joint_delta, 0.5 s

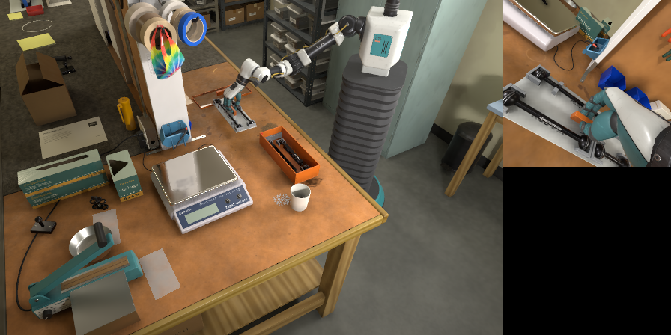R joints 29 45 74 23 -74 27, 510 -614 90, 0 0 -100, 77 -63 0, 7, tips 15 37 124, 23 59 125, 6 59 125, -10 42 56, -22 41 51. Torso joints 452. Base. Camera 1864 63 1120, -67 -28 -69, -39 92 0

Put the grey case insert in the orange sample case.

R590363535353392510493t502518493i498491497m500491496r499502499l500500500 B500500500
